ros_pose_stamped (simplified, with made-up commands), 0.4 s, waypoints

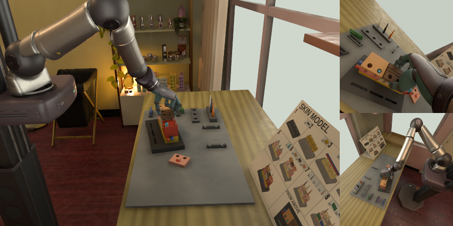R 492 197 125, -2 1 -100, 98 18 -2, 48, tips 15 15 124, 24 77 125, 6 77 125, -10 43 56, -22 42 51. Base. Camera 516 -834 615, -1 90 -43, 100 -1 -4
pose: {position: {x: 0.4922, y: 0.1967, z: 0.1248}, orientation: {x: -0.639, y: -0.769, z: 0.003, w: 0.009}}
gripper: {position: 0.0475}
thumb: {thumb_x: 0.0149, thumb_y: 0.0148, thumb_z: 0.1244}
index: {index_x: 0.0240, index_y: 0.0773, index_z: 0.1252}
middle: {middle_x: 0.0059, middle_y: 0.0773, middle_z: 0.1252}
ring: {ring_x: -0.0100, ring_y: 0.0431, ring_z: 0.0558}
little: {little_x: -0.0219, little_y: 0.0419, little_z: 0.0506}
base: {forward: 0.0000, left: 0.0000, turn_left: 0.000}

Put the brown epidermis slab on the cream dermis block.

pose: {position: {x: 0.4916, y: 0.1967, z: 0.1137}, orientation: {x: -0.639, y: -0.769, z: 0.004, w: 0.009}}
gripper: {position: 0.0327}
thumb: {thumb_x: 0.0174, thumb_y: 0.0459, thumb_z: 0.1171}
index: {index_x: 0.0227, index_y: 0.0620, index_z: 0.1223}
middle: {middle_x: 0.0054, middle_y: 0.0619, middle_z: 0.1211}
ring: {ring_x: -0.0101, ring_y: 0.0433, ring_z: 0.0556}
little: {little_x: -0.0214, little_y: 0.0415, little_z: 0.0508}
base: {forward: -0.0001, left: 0.0000, turn_left: 0.000}
